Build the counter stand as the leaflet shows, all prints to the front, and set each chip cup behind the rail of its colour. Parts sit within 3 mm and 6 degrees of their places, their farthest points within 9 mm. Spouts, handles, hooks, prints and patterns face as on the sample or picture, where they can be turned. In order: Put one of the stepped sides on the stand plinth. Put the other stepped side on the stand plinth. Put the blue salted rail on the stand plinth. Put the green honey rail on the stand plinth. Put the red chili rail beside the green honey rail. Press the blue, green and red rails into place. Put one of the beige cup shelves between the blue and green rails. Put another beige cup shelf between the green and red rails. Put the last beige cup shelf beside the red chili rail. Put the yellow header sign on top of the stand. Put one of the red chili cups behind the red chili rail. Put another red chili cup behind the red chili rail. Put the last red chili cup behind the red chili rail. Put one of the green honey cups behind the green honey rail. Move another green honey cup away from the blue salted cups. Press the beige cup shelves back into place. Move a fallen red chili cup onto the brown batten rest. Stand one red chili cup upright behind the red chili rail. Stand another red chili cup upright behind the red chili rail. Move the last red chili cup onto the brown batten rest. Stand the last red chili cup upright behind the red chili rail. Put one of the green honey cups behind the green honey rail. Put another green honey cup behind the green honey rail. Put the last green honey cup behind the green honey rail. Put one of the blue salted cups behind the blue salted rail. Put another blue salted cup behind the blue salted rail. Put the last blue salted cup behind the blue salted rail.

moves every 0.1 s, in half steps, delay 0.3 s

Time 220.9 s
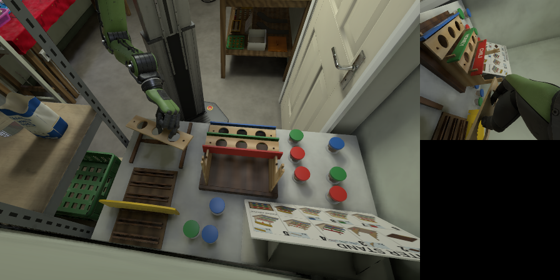C558 R458633344477574437586486451014t515527624i515567625m507543565r490538558e406612442

R592504478505488504500
R594504477507486505500
R597502476507484505500
R597502476507484505500
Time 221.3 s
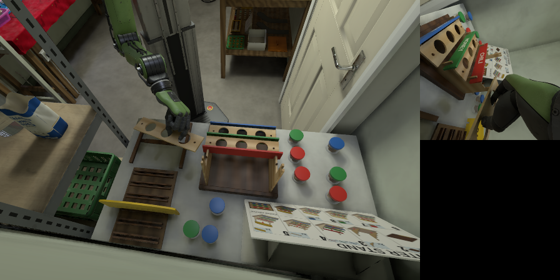C558 R471633341479575437589488456014t515527624i515567625m507543565r490538558e422614438

R597504476507484505500
R598504474507482505500
R598504474506482507500
R598502474506480507500
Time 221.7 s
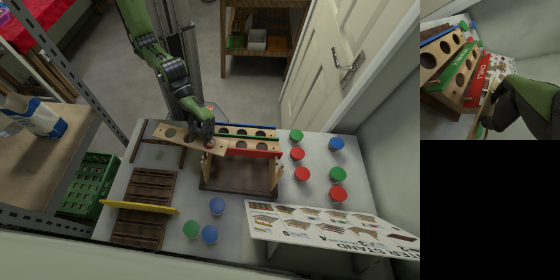C558 R491634335482577439593494465014t515527624i515567625m507543565r490538558e441612431

R595504475504482506500
R591506475502482505500
R578510474500486504500
R561510474497490501500
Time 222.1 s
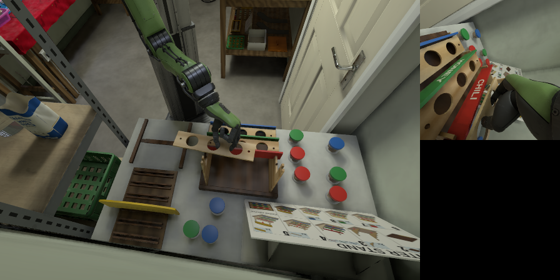C558 R511635329486579440597500477014t515527624i515567625m507543565r490538558e456605420

R539512480
R521512487498498499500
R507508494
hold
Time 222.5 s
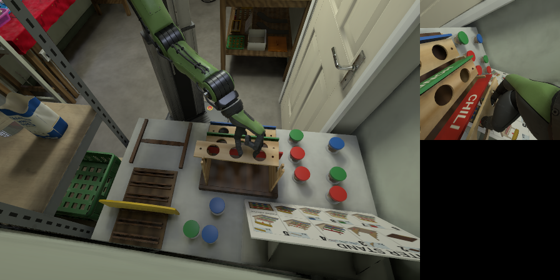C558 R525638323489578439599502486014t515527624i515567625m507543565r490538558e464597412

hold
hold
hold
R501502498
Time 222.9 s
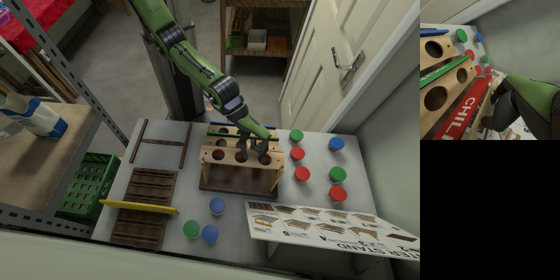C558 R527639322490578438599502486014t515527624i515567625m507543565r490538558e465597411

R501506498
R501510498
R501516498
R500516500499500502500
R500514500
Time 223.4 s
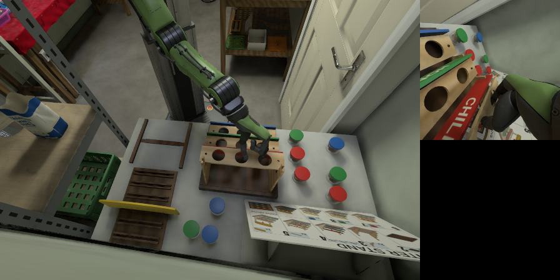C558 R527640322489578438599502486014t515527624i515567625m507543565r490538558e465596411

R500512500
R500510500
hold
hold
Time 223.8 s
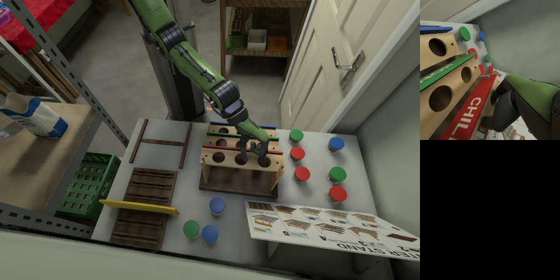C558 R527643322489578438599503486014t515527624i515567625m507543565r490538558e465596410

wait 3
Rt500506499i501494499
Rt501500500i500499500
R500502500t500499500i500501500
Rt500497500i500503500
Rt500496500i500504500
Rt500493500i500507500m500500502r500500502
Rt500494500i500505500m500500505r500501504
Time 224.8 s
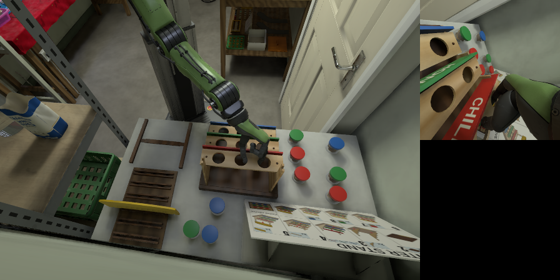C558 R527644322489578438599503486016t515525624i515569625m507543565r490538558e465596410

Rm500500506r500501505
Rm500500506r500501504
Rr500501503
R500494500r500501502
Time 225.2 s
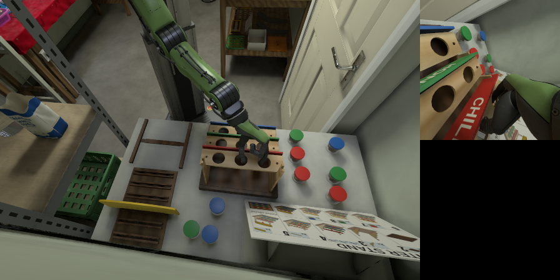C558 R527644322489578438599503486026t515518624i515576625m507543569r490538561e465596410

R500484500m499500501
R504478500507502499500
R512480497514508497500
R523482492522512494500r500500501
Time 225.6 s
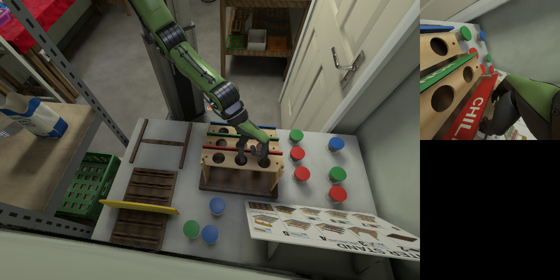C558 R527643322489578438599503486027t515518624i515576625m507543573r490540565e465596410

R531486493526514494500
R535486495526516494500
R534492497525516493500
R527498498518514494500
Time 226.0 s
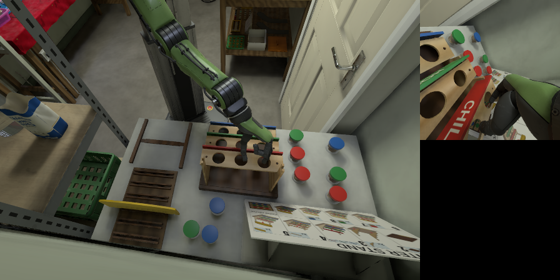C558 R530640321488585448598502480027t515517624i515576625m506543574r490540566e469590405

R513508499510508498500
R504514502504504500500
R498516504502502501500
R498518506502500501500
